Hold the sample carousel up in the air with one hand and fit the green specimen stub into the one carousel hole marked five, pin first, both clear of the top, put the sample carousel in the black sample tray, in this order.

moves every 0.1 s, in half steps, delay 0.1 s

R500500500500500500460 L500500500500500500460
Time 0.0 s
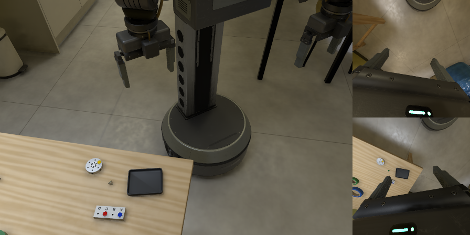C549 R480612378500600500588500547110e438527422 L591616397500600500588500547110e607526463

R500500500500486500500 L494502499503496503500
R500500500500466500500 L483506496506488509500
R500500500500436500500 L470512492512480516500
R500500500500410500500 L461516490514474519500
R502500502500392500500 L455518489517472523500
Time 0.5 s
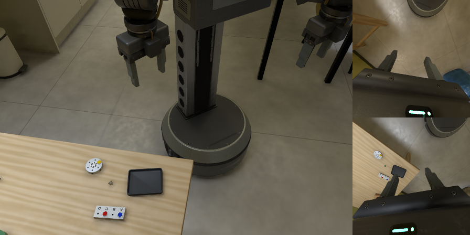C549 R480613378500600500572500569070e438526423 L587618397493600505584503554070e608529460

R502498502500384500500 L452518488519472522500
R500498502500388500500 L452518486519472522500
R500500500500402500500 L452518486517470523500
R489512494498426500500 L454516485518470525500
R475528487498452502500 L454516487518470525500
